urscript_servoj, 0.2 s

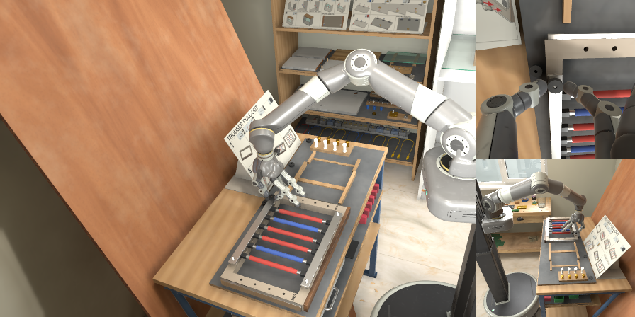R joints 35 65 50 81 -71 72 -157, 688 -55 947, -4 2 -100, -95 30 5, 25, tips 0 -26 176, 30 123 159, 0 23 178, -30 125 157. Torso joints 878. Base. Camera 372 1226 2060, 26 -78 -58, -97 -23 -12
servoj([0.6171, 1.1318, 0.8690, 1.4186, -1.2465, 1.2520, -2.7443])
rq_move(213)
set_thumb([0.000, -0.026, 0.176])
set_index([0.030, 0.123, 0.159])
set_middle([0.000, 0.023, 0.178])
set_ring([-0.030, 0.125, 0.157])
set_torso([0.878])
set_base([0.000, 0.000, 0.0000])

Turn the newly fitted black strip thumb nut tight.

servoj([0.6196, 1.1389, 0.8793, 1.4168, -1.2624, 1.2621, -2.7723])
rq_move(220)
set_thumb([0.000, -0.024, 0.175])
set_index([0.030, 0.125, 0.157])
set_middle([0.000, 0.020, 0.177])
set_ring([-0.030, 0.124, 0.158])
